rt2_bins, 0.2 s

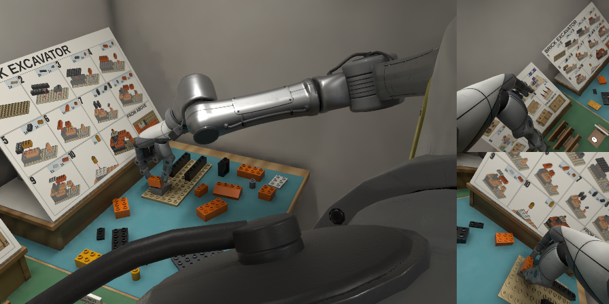R 731 -234 56, 0 1 -100, 96 29 0, 14, tips 15 29 134, 17 70 135, 7 49 68, -11 47 60. L 607 185 370, 0 0 -100, -100 0 0, 104, tips 9 10 133, 25 -112 135, 6 -113 135, -11 -113 131. Base. Camera 87 282 581, 55 -67 -50, -77 -63 0

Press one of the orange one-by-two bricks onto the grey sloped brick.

0 128 127 127 130 125 124 254 128 128 128 128 128 128 128 128 128 128 128 128 128 128 128 128 128 128 0 128 128 128 128 128 128 128 128 128 128 128 128 128 128 128
